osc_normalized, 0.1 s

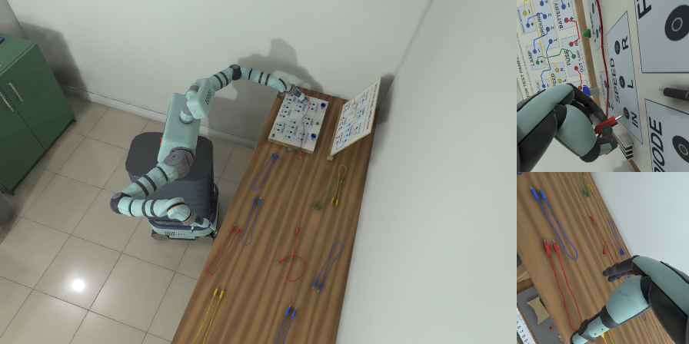R 244 -551 192, -1 -15 -99, 100 -1 -1, 81, tips 13 -10 103, 18 89 104, 3 90 105. L 753 438 54, 51 54 -67, -75 66 -4, 1, tips 14 -28 91, 15 -47 93, 5 -38 52. Base. Camera 410 -1189 1615, 4 56 -83, 100 3 6

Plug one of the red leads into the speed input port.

[0.000, 0.000, 0.000, 0.000, 0.000, 0.000, -1.00, 0.000, 0.000, 0.000, 0.000, 0.000, 0.000, 0.000, 0.000, 0.000, -0.012, -0.014, -0.004, 0.000, 0.000, 0.000, 1.00, 0.000, 0.000, 0.000, -0.001, 0.007, -0.004, 0.000, 0.000, 0.000, 0.000, 0.000, 0.000]
